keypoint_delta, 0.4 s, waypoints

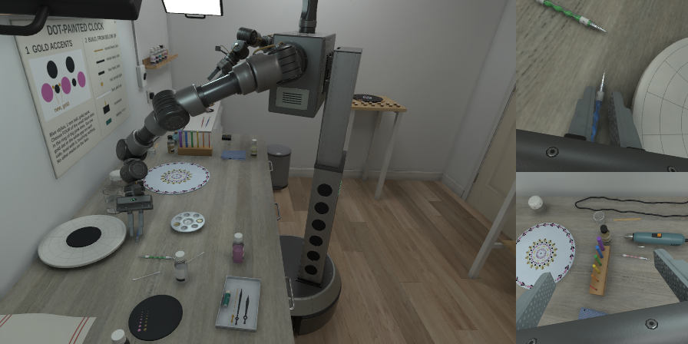R -219 306 1587, -66 71 -24, -34 0 94, 110. L -375 662 805, 16 77 -62, -97 1 -24, 16. Base. Camera 1436, 2 46 89, 100 -5 0

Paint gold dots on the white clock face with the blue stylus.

R500500500 L500510500500500500500500499 B500500500
